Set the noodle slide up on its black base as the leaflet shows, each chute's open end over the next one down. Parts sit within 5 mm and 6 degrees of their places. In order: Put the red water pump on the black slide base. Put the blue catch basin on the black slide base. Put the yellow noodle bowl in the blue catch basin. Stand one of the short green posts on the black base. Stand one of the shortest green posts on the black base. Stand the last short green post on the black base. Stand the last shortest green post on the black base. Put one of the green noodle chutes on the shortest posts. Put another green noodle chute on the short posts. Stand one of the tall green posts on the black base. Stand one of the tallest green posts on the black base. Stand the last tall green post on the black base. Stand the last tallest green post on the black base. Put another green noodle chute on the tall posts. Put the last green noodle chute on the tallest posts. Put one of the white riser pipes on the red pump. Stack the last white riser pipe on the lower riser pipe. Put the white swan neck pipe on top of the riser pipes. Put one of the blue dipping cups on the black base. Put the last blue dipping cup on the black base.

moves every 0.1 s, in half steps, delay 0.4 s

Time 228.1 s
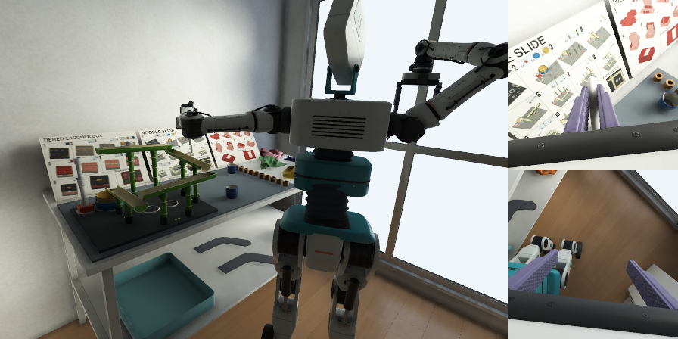C516 R674516533500600500596500473128e690468462 L412560614481562576597500524015e446528491

L445474432500462500500e509492476
L446472430498462499500
L446474428498462499500
L449476427500462500500
L449474427500462500500
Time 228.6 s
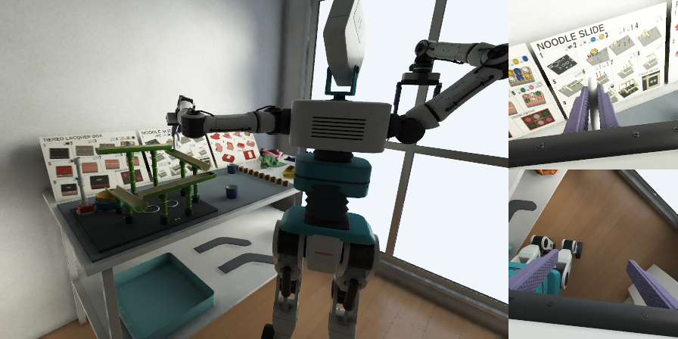C516 R674516533500600500596500473128e690468462 L395553595456563564582500557015e449526482

L450474425500462500500e502492490
L450474423498462499500
L453474422498462499500
L456474421500462500500
L458474421499462502500
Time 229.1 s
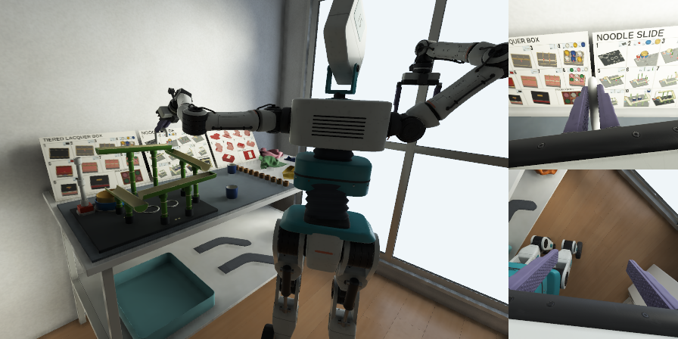C516 R674516533500600500596500473128e690468462 L381546574436563544556500583015e451523477

L459474422498462499500e499488504
L460474420500464500500
L461474418500462500500
L463472417500462500500
L467474419498462499500
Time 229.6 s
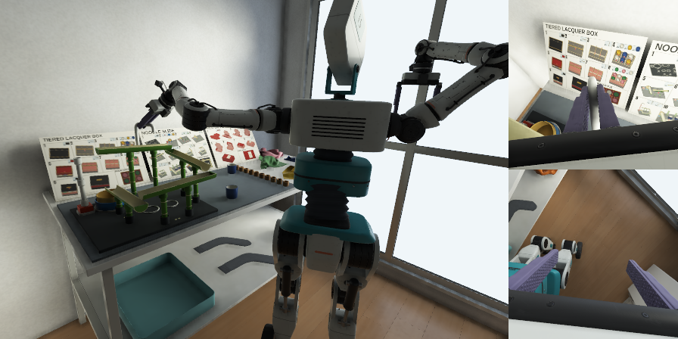C516 R674516533500600500596500473128e690468462 L368538552425564517523500597015e451518476

L465474418498462499500
L468474417500462500500e496484516
L470474416499462502500e495486518
L470474416499464502500
L473476414500464500500
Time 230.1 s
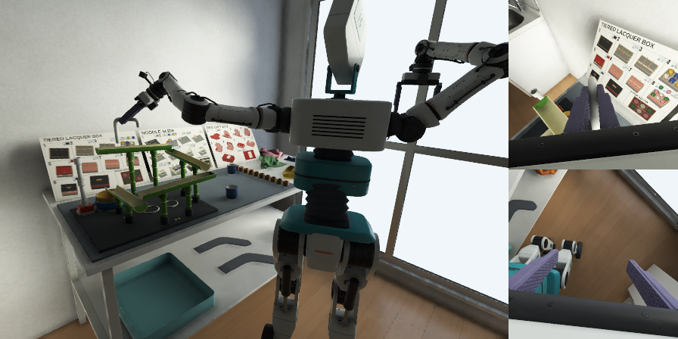C516 R674516533500600500596500473128e690468462 L359531531424565492490500600015e451513478

L474486413500462500500
L475502415498462499500
L477520416497464501500
L481534422499466502500
L487540444500476500500
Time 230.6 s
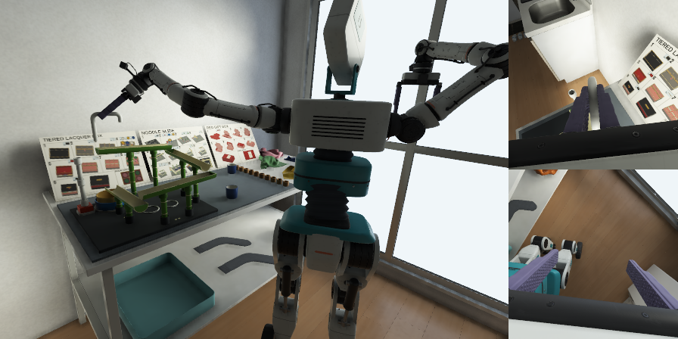C516 R674516533500600500596500473128e690468462 L350525505433565464452500588015e450507485

L493538469500486500500e495522509
L496524488
hold
hold
hold
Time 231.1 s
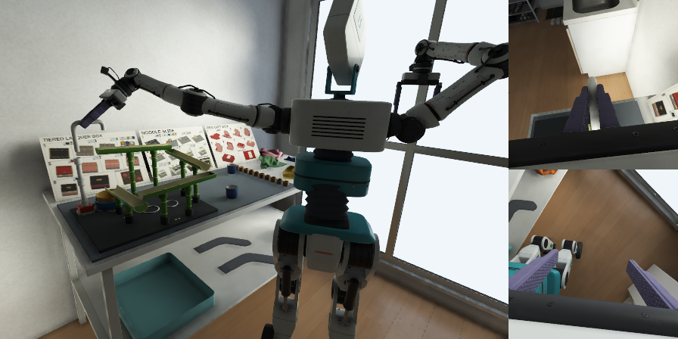C516 R674516533500600500596500473128e690468462 L345533487445565447430500572015e447509490

L500502500
L501506498
L503508499
L502510501
L499512502
L499512502
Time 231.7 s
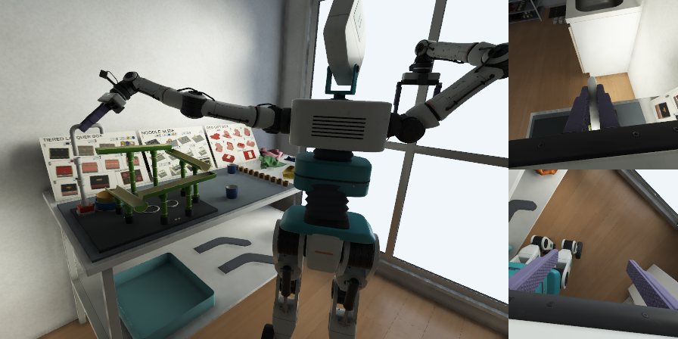C516 R674516533500600500596500473128e690468462 L345535487446565447430500572015e447510490

L500512500
L500510500
L500510500
L500512500
L500512500
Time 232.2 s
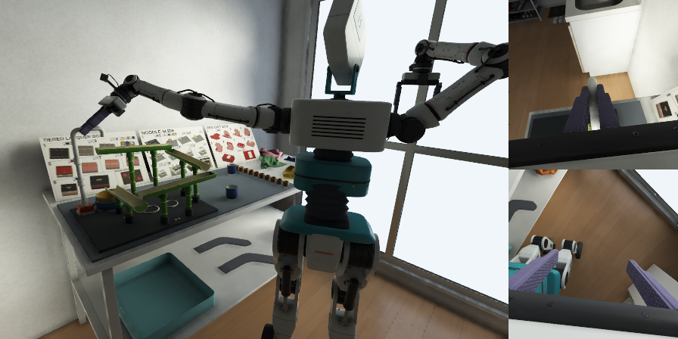C516 R674516533500600500596500473128e690468462 L345538487446565447430500572015e447511489

L500510500
L500510500
L500510500
hold
hold
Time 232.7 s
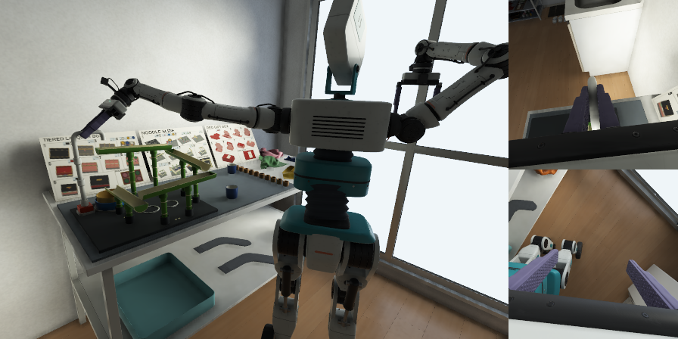C516 R674516533500600500596500473128e690468462 L345541487446565447430500572015e447513488

hold
L500502500501500498515
hold
hold
hold
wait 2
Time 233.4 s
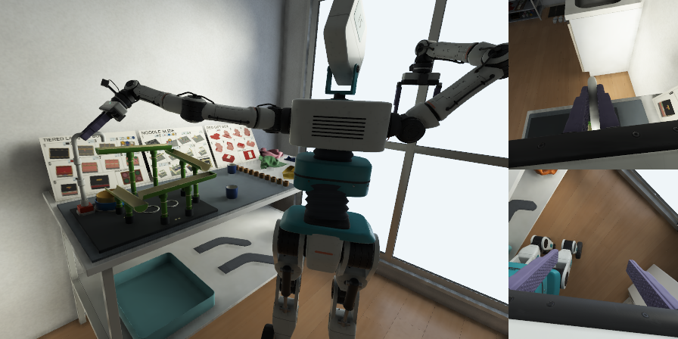C516 R674516533500600500596500473128e690468462 L346542487446565447430500572015e447513488

L500500500
hold
hold
hold
hold
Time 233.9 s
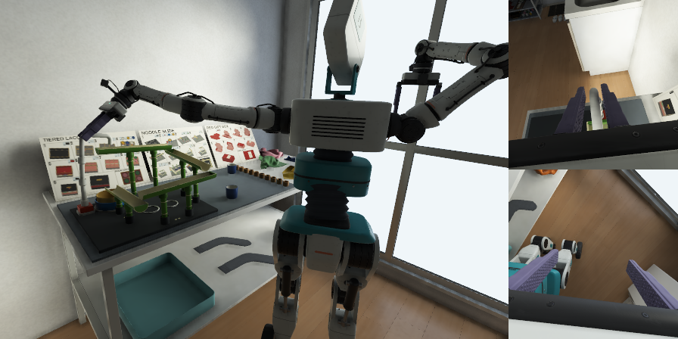C516 R674516533500600500596500473128e690468462 L346542487446565447430501572030e447513488

L500476500500500500540
L500452500500500500540
L504446506500500500540
L509454516501502498540
L520470542507508494540
